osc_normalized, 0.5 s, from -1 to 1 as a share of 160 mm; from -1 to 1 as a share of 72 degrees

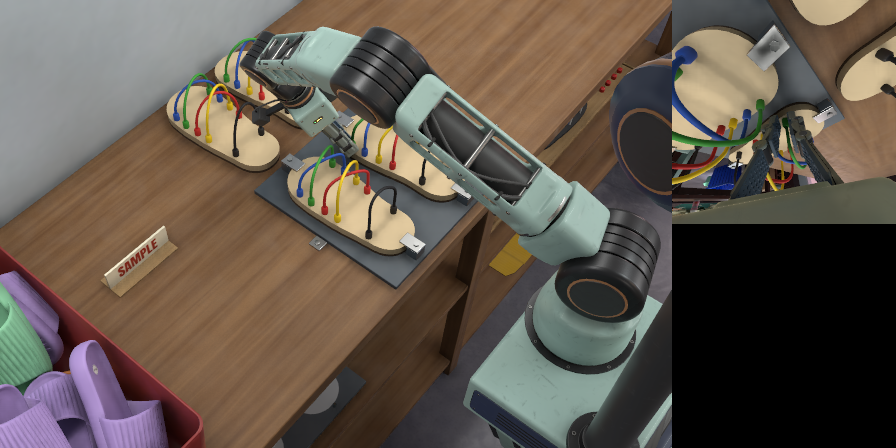R 560 -144 53, -21 -43 -88, 90 -43 0, 16. Base. Camera -82 661 1191, 38 -46 -80, -77 -64 0

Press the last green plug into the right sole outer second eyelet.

[0.030, 0.034, 0.534, 0.064, 0.119, 0.264, 0.50, 0.000, 0.000, 0.000]
